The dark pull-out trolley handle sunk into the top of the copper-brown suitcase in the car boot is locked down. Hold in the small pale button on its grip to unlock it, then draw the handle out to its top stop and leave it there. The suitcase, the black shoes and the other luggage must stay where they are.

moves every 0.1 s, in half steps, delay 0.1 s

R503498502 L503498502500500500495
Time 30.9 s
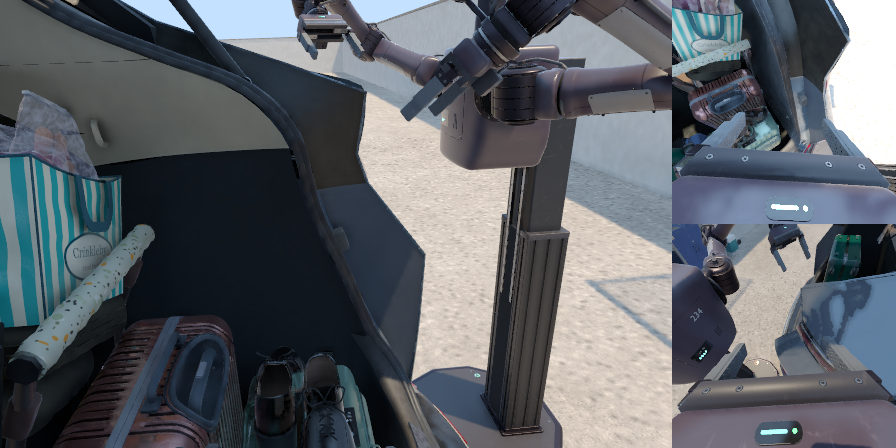C520 R503500532537557427411499455110e528493636 L533522435435568534551506586110e644513428

L494500501498494499500
L480504500501486496490
L466508499500478493500
R500500503 L452510497499470492494
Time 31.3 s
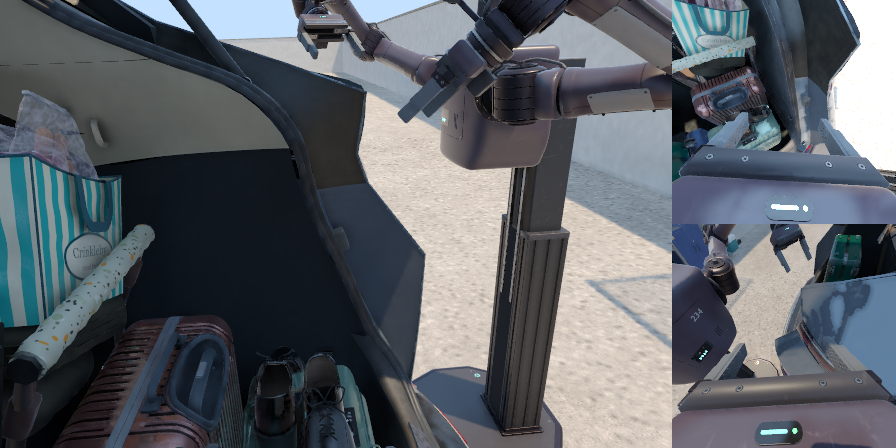C520 R504500532537558427411499455110e528493636 L529523435434571527543505590100e641511425

L446512495499466492500
L446514495499464494495
L446516495500464497500
L448518493501464498495
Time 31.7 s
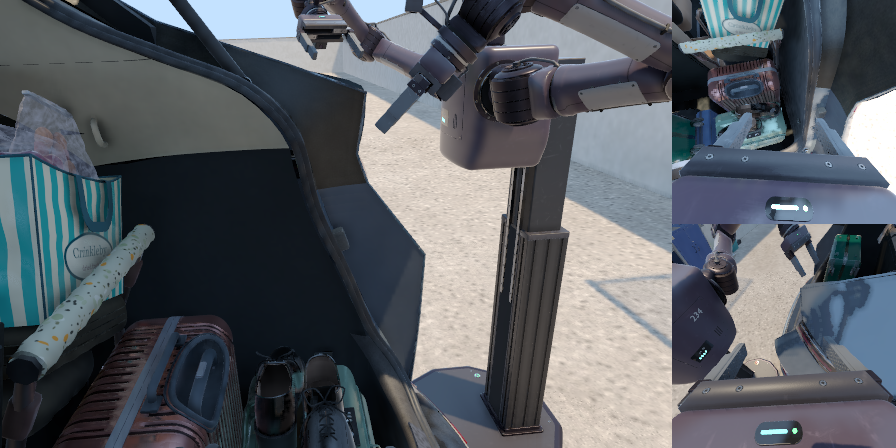C520 R503500532537558427411499455110e528493636 L516527433433574509517504598090e630506418

L449522492502462501500e443482473
L447524490505462504495e442482477
L449526492505464506500e442490477
L450528490507466508495
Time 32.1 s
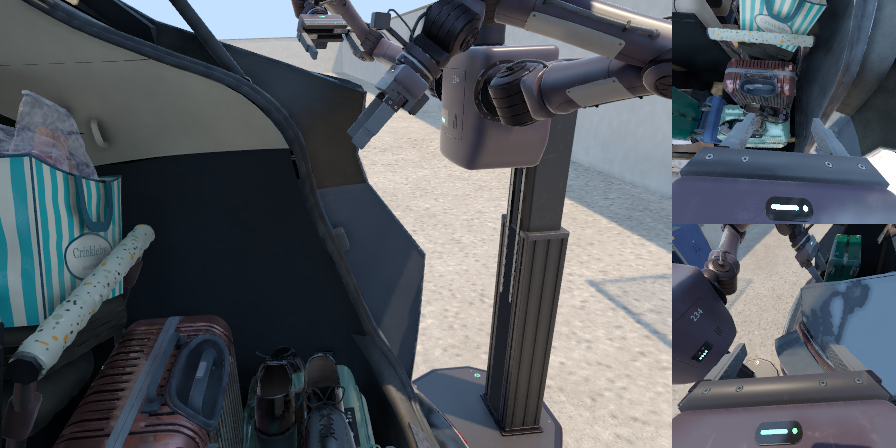C520 R503500532537558427411499455110e528493636 L504532431432573492489500599080e618503412

L453532490507466510500
L455536486509466514495
L456536485511468516500
L459538484510468517495
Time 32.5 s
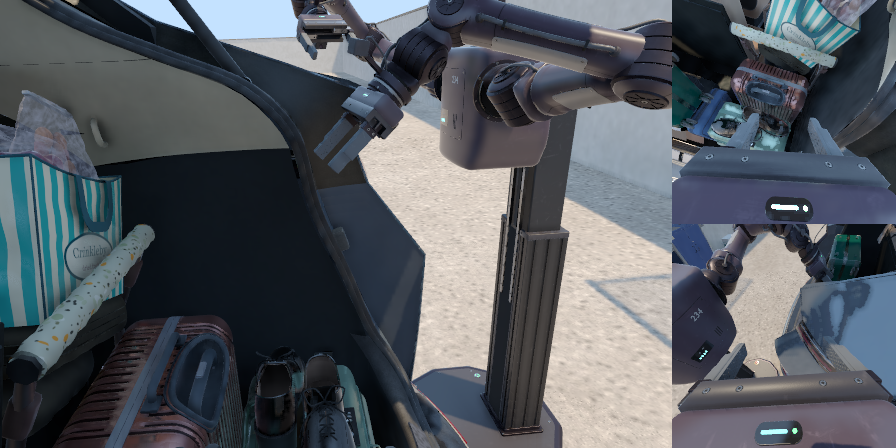C520 R503500532537558427411499455110e528493636 L493540427429568480464490593070e606507408

L460540483508470519500
L462542481510472520496
L464544481510474523500
L466544482511474526495
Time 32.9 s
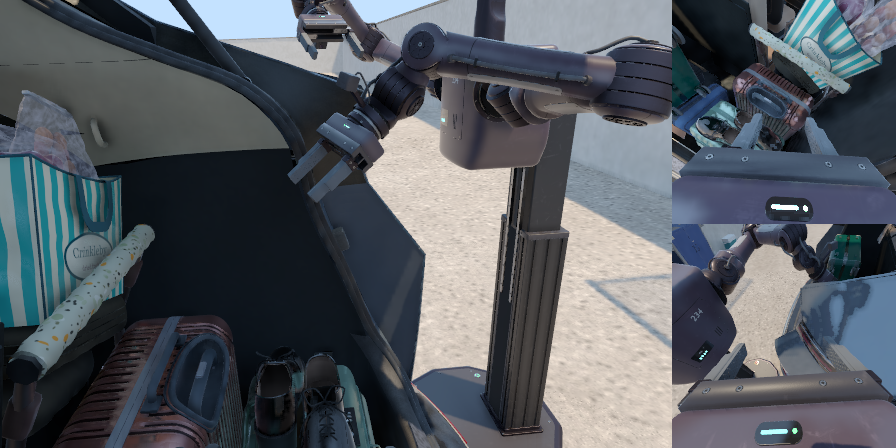C520 R503500532537558427411499455110e528493637 L483550423425559469447476582061e600512406

L468544479511474526500
L470546477511476526495
L471546478511478526500
L474546478512478527495
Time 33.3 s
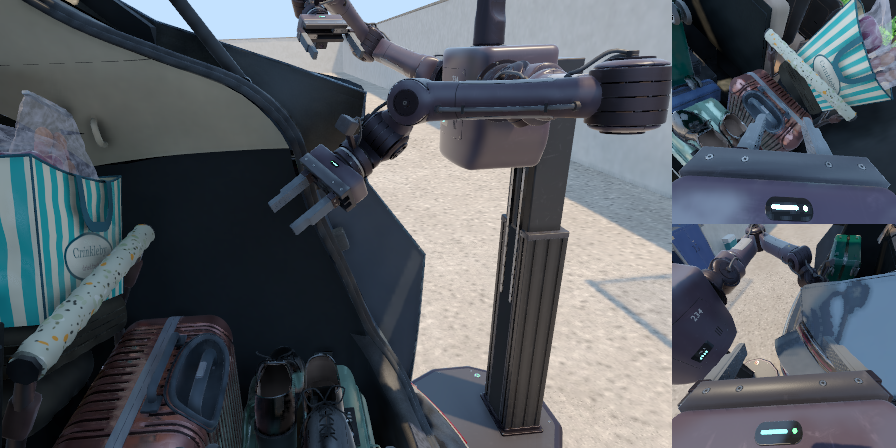C520 R503500532537558427411499455110e528493637 L477560418422549460440461569051e597514406

L475546476512478527500
L476546475512478527495
L479546474514478525500
L479548474515478524495
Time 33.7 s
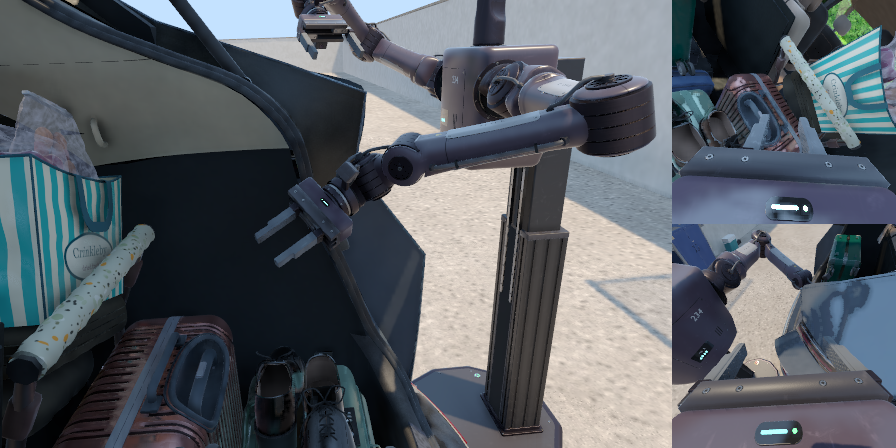C520 R503500532537558427411499455110e528493637 L470572412422537450439440551041e592523406

L479548474515476524500
L481548476516476522500
L482548477517476520500
L482548477517474520500
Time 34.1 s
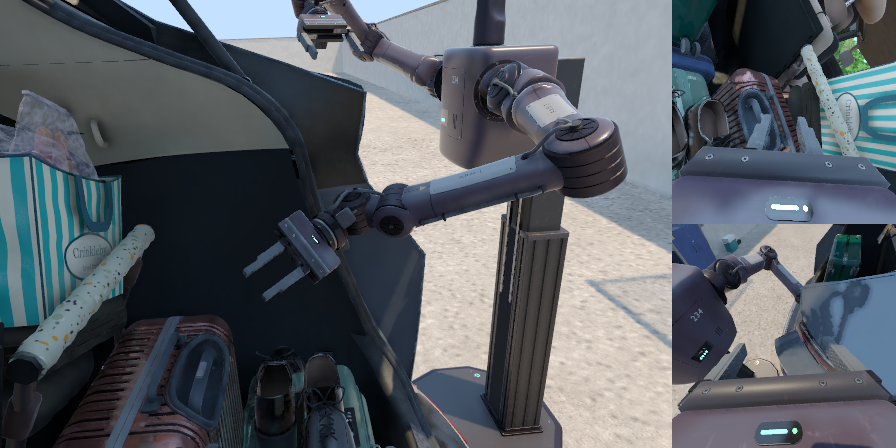C520 R503500532537558427411499455110e528493637 L465584406427532440442425531036e585538408

L482548477520474520500
L482548477521476518500
L484542478518476516500
L486538482516480512500
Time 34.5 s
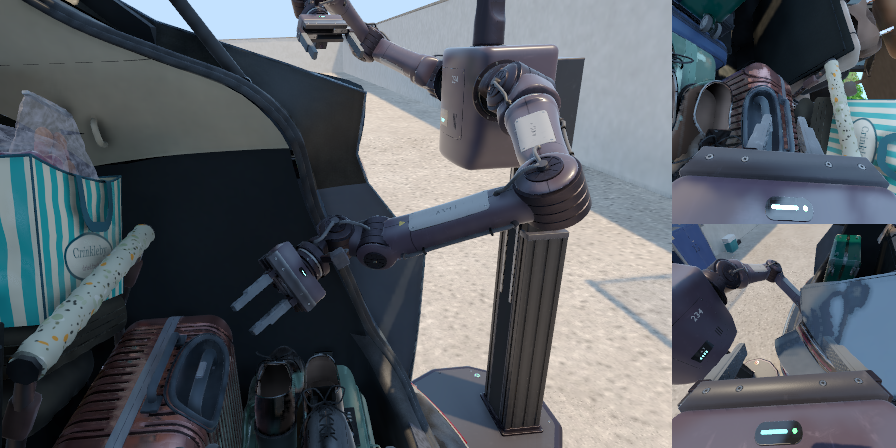C520 R503500532537558427411499455110e528493637 L460595400435533431449414508036e578551413

L490528487513484510500
L496518492510490507500
L500510497505494504500
hold
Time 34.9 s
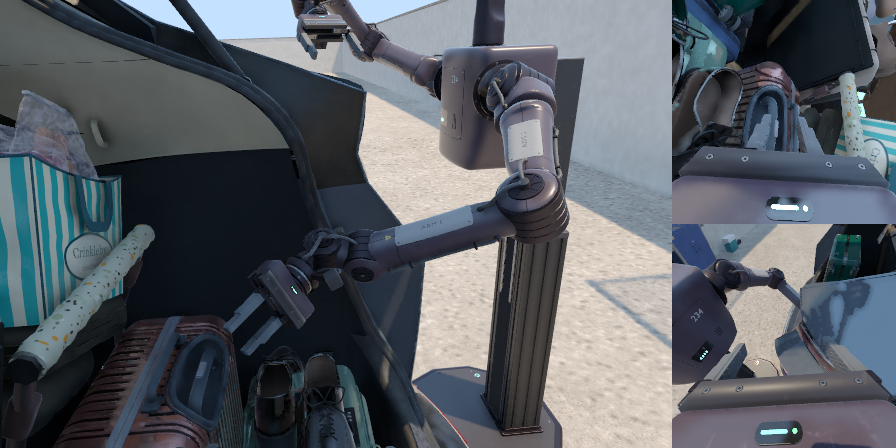C520 R503500532537558427411499455110e528493637 L459601398440535428453412497036e575556416

hold
L500496503
hold
L484512505
L457536510
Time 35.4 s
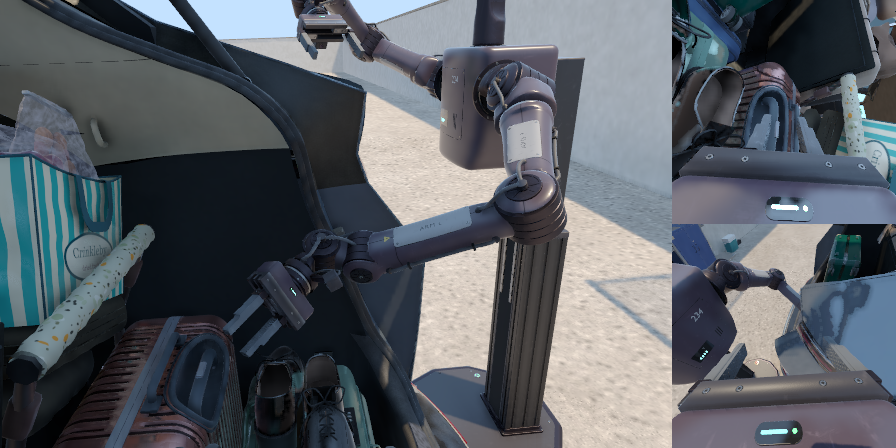C520 R503500532537557427411499455110e528493637 L458601398440535428453412497036e573557418

L448548513
L454542511
L465532506
L476522502
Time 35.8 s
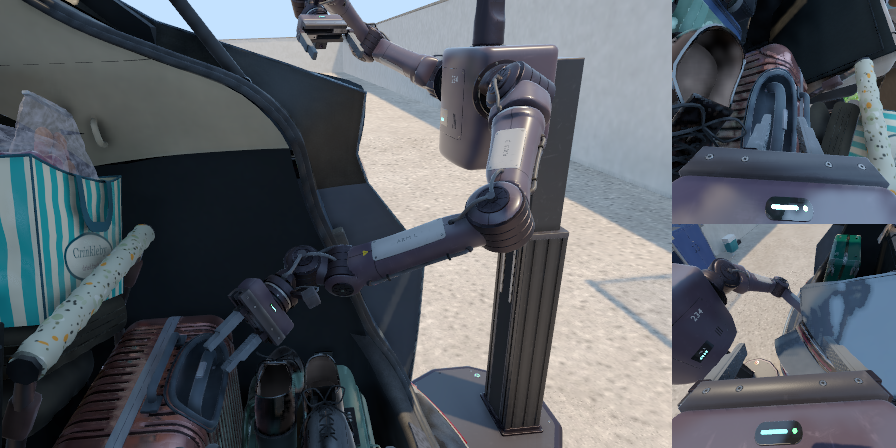C520 R503500532537557427411499455110e528493637 L447611400440535428453412497036e563564426

L482514501
L487508500
L492502501
hold
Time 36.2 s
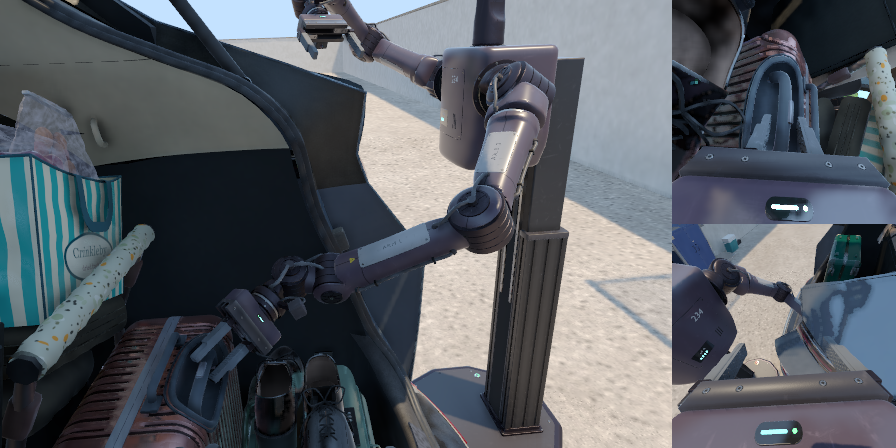C520 R503500532537557427411499455110e528493637 L443614400440535428453412497036e560565429

hold
L503498502500500500463
hold
hold
hold
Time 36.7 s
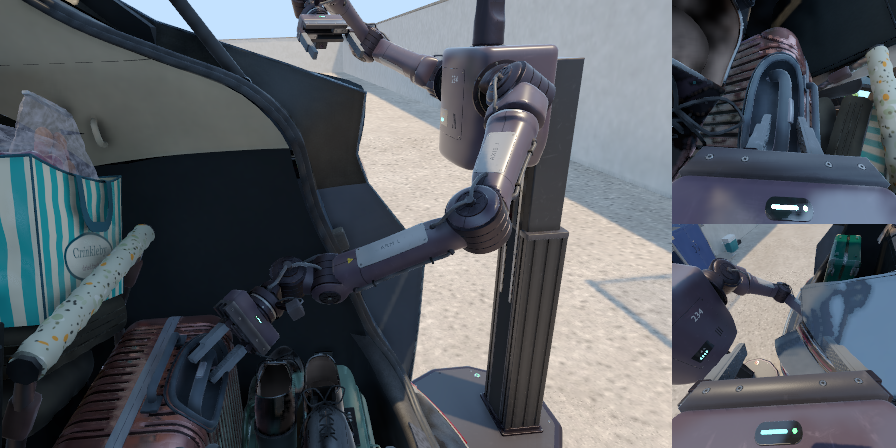C520 R503500532537557427411499455110e528493637 L442614400440535428453412497036e560565430

hold
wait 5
L502492501
hold
L503490502
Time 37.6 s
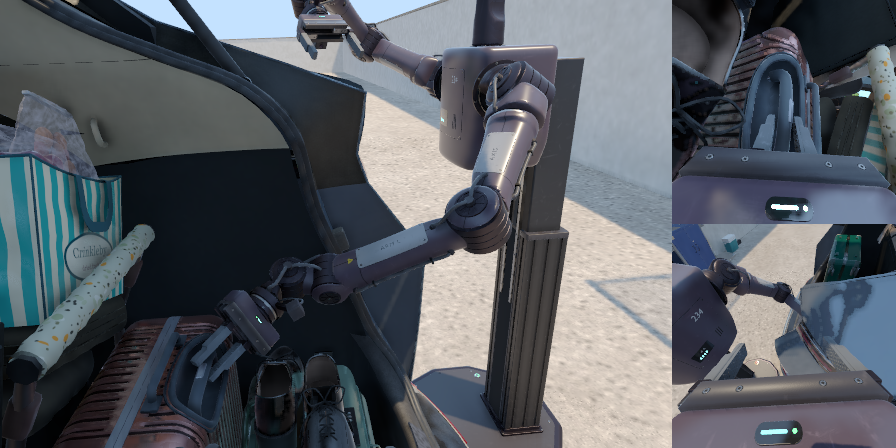C520 R503500532537558427411499455110e528493637 L443615400440535428453412497025e560565429

hold
hold
L503478502
L503462502
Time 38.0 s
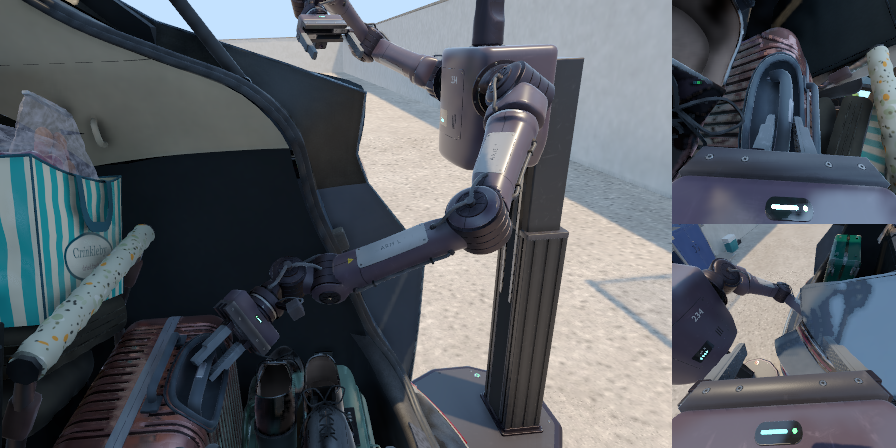C520 R503500532537558427411499455110e528493637 L443613400440535428453412497025e560565429

L503442502
L503422502
L503402502
L503390502
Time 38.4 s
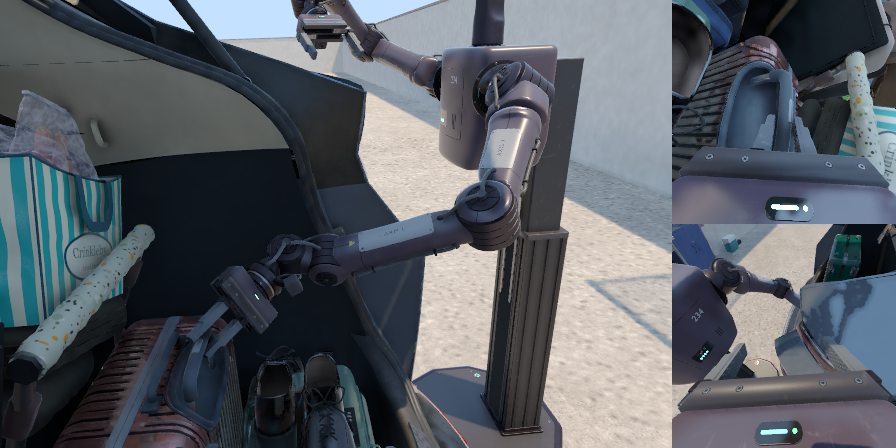C520 R503500532537557427411499455110e528493637 L443598400440536428452412496025e563560424

L503386502
L502386504
L502386504
L502386504
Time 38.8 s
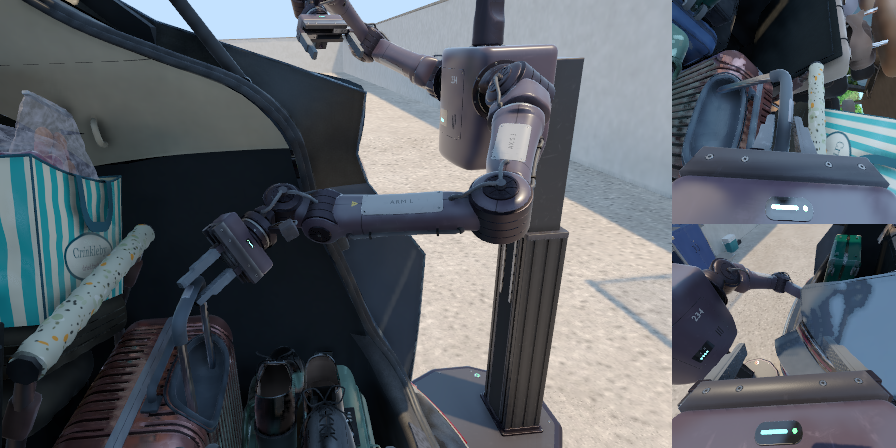C520 R503500532537558427411499455110e528493637 L443574400440536429452412496025e565556420

L502386504
L502384504
L502386504499500504500
L500386503
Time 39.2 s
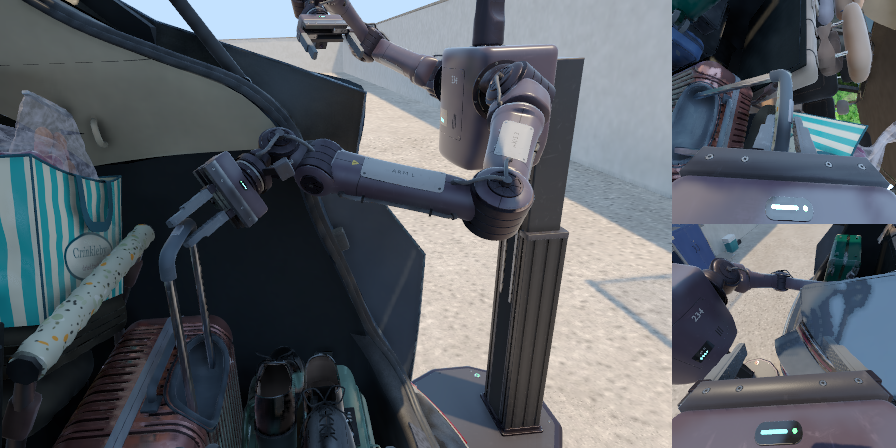C520 R503500532537558427411499455110e528493637 L443550400440536429452412496025e562555421

L500384503
L503386502
L503394502
L502404504
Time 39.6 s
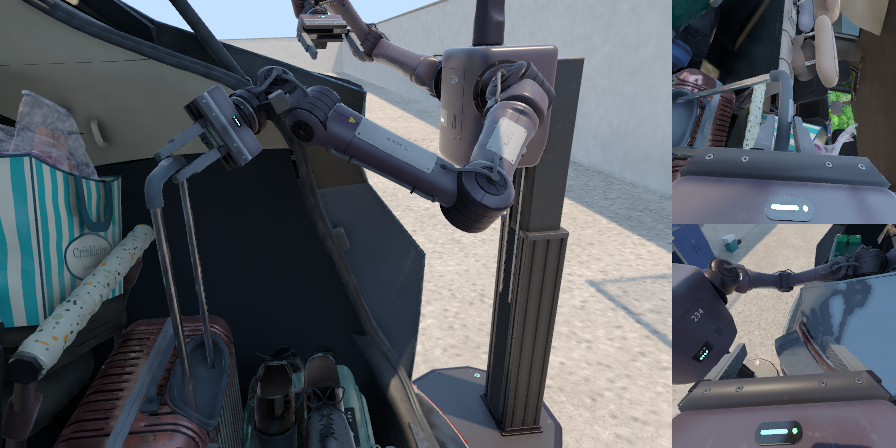C520 R503500532537558427411499455110e528493637 L443527400440536429452412496025e554552424

L502422504
L503440502
L504458505
L504472505
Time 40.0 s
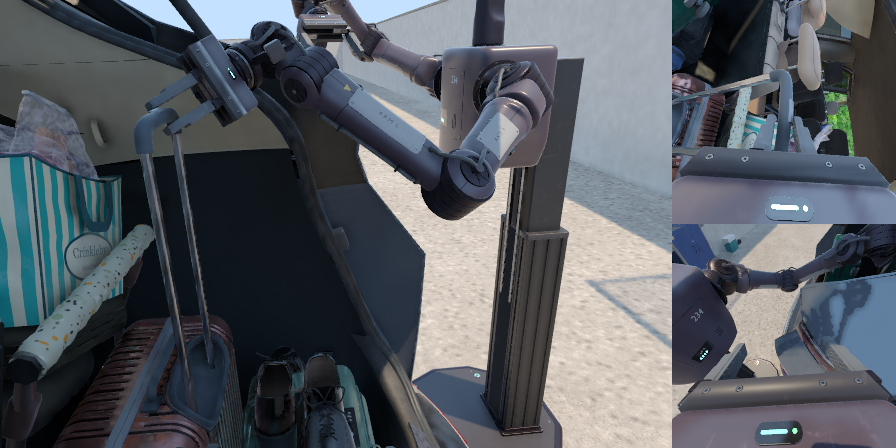C520 R503500532537558427411499455110e528493637 L443514400440536429452412496025e548548426

L505478506
hold
hold
hold
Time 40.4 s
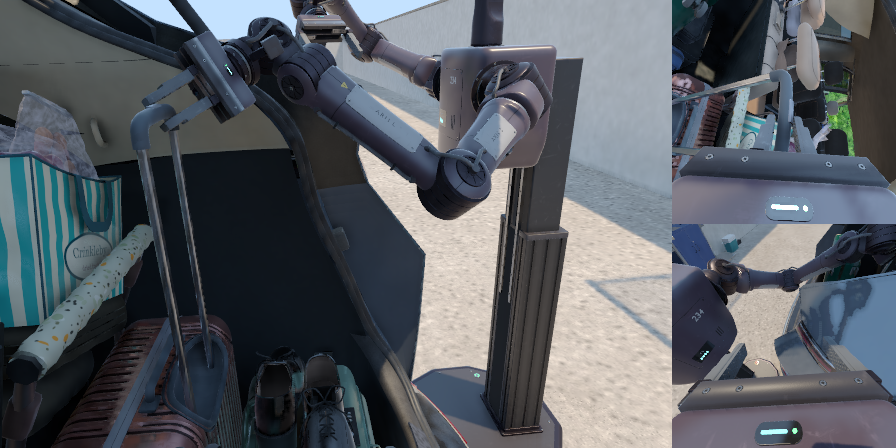C520 R503500532537558427411499455110e528493637 L442514400440536429452412496025e548548426

L511482506499500504516
hold
L508482506
hold
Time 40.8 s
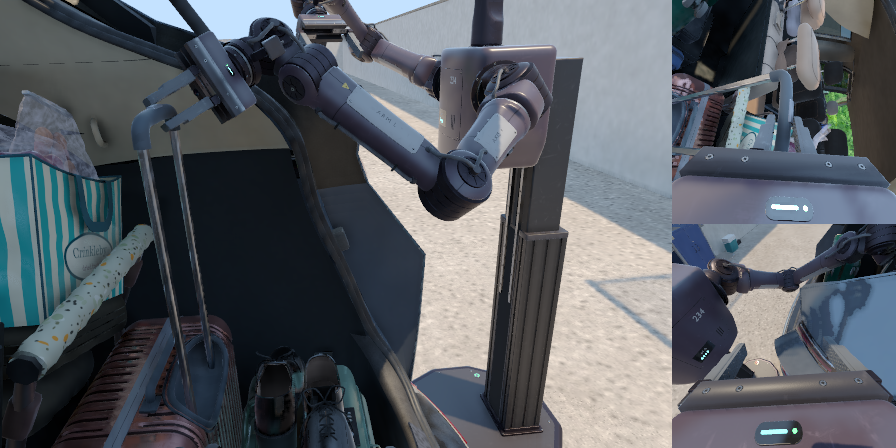C520 R503500532537558427411499455110e528493637 L442514400440536429452412496025e548548426

hold
hold
hold
hold
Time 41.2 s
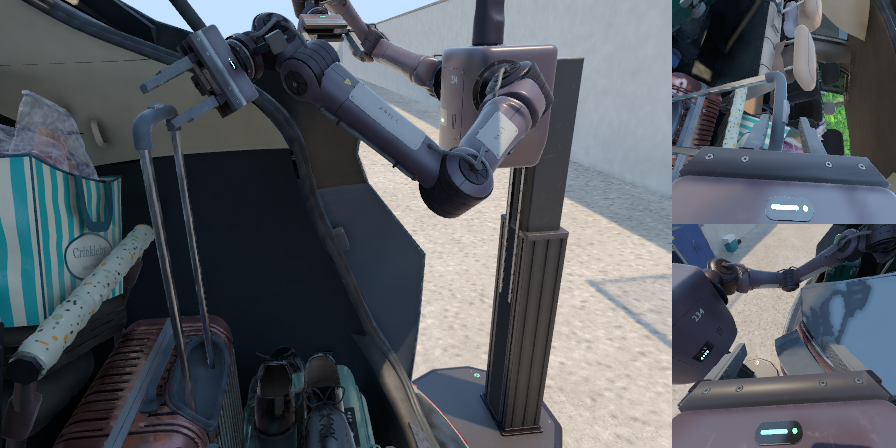C520 R504500532537558427411499455110e528493637 L443512400439534429454411496042e548547425

L509496504500500497508
L524488505
L545482506500500500512
L568468509
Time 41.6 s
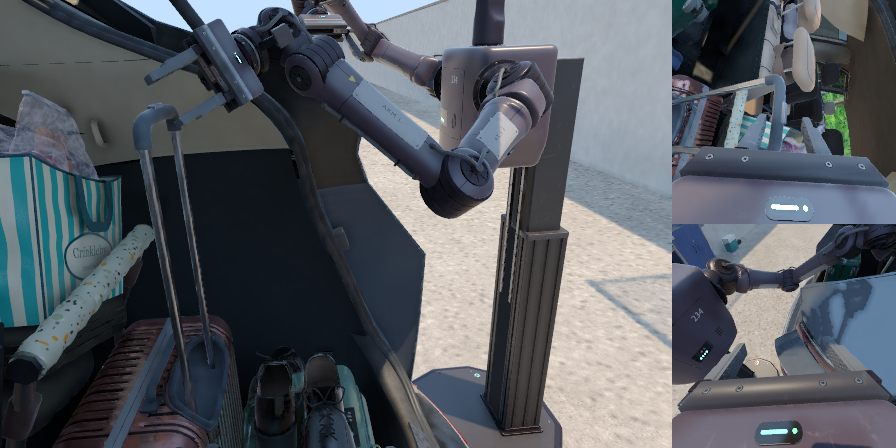C520 R503500533537557427411499455110e528493637 L448509401439535429454411497062e549549426

L578460509498500499508
L576462509
L560470507
L541480506501498498500
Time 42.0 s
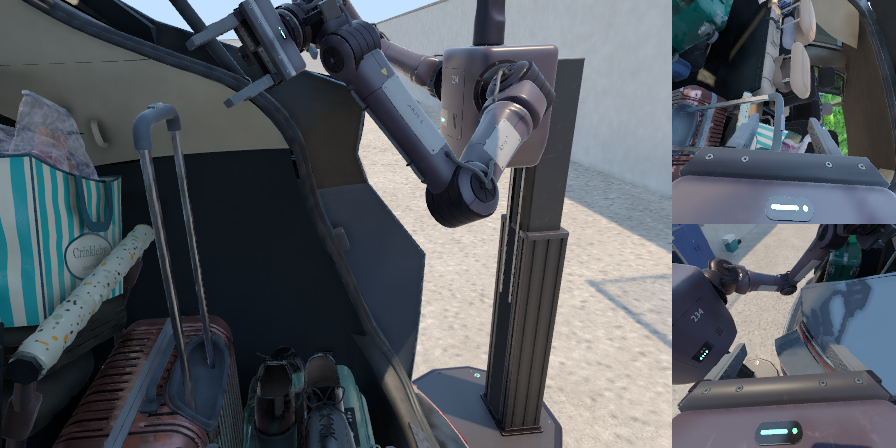C520 R504500532537558427411499455110e528493637 L464501402439534429454411497070e551554427

L522490504
L509494502
hold
L503498502
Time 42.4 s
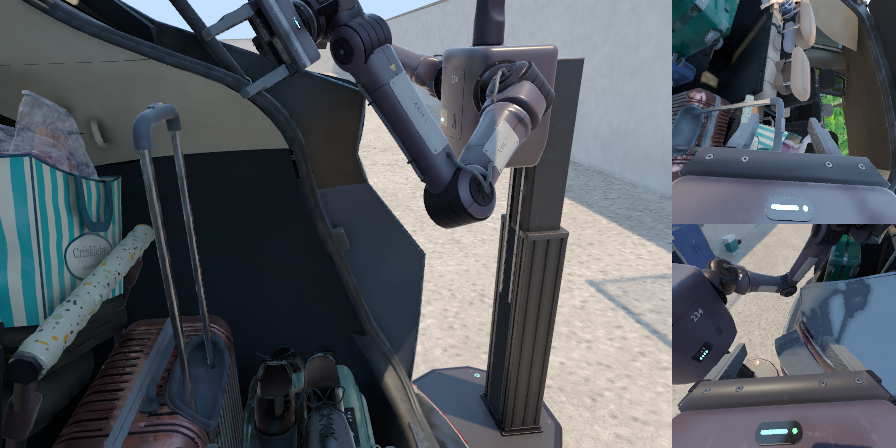C520 R503500532537557427411499455110e528493637 L466500402440535428453412496070e550554428

hold
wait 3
L502498504
hold
L503498502
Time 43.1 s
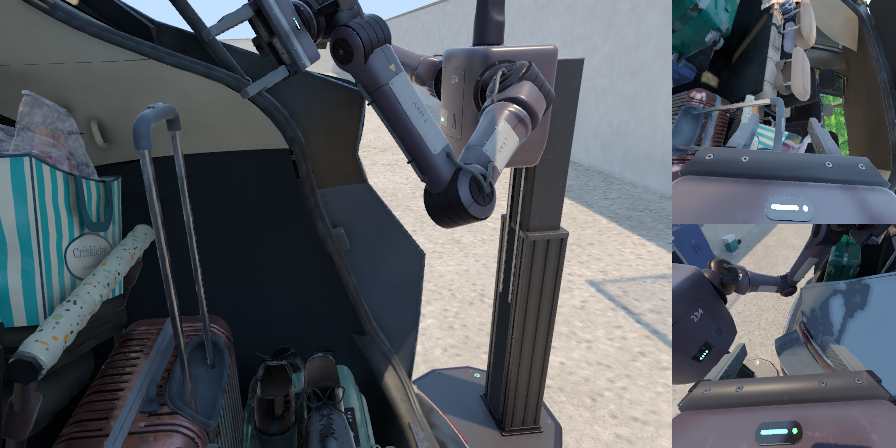C520 R503500532537557427411499455110e528493637 L466500402440535428453412496070e550554427

hold
hold
hold
hold
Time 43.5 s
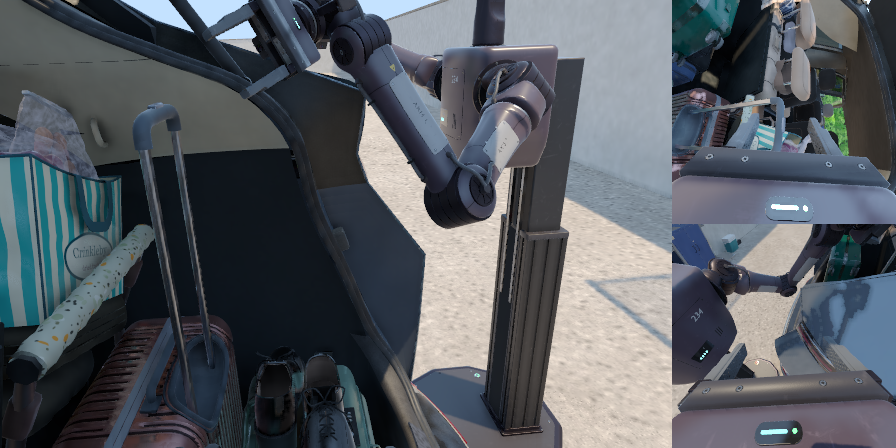C520 R503500532537557427411499455110e528493637 L466500402440535428453412496070e551554427

hold
hold
hold
hold
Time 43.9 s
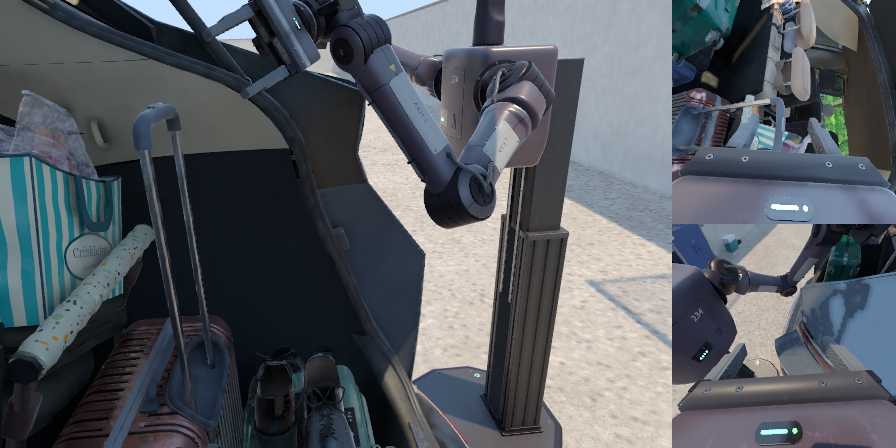C520 R503500532537557427411499455110e528493637 L466500402440535428453412496070e551554427

done
